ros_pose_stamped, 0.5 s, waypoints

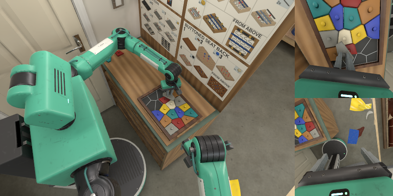R 403 -288 297, 0 0 -100, 0 -100 0, 110. L 562 122 97, 0 -1 -100, -97 26 0, 13. Base. Camera 215 -320 965, 21 47 -86, 90 -44 -2
right_pose: {position: {x: 0.4026, y: -0.2882, z: 0.2971}, orientation: {x: -1.000, y: 0.000, z: 0.001, w: 0.001}}
right_gripper: {position: 0.1100}
left_pose: {position: {x: 0.5623, y: 0.1217, z: 0.0966}, orientation: {x: 0.609, y: -0.793, z: 0.003, w: 0.002}}
left_gripper: {position: 0.0126}
base: {forward: 0.0000, left: 0.0000, turn_left: 0.000}

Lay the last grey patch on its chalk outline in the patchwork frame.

right_pose: {position: {x: 0.4027, y: -0.2883, z: 0.2971}, orientation: {x: -1.000, y: 0.000, z: 0.001, w: 0.000}}
left_pose: {position: {x: 0.5028, y: 0.1138, z: 0.0939}, orientation: {x: 0.239, y: -0.971, z: 0.002, w: 0.002}}
left_gripper: {position: 0.0000}
base: {forward: 0.0001, left: 0.0000, turn_left: 0.000}
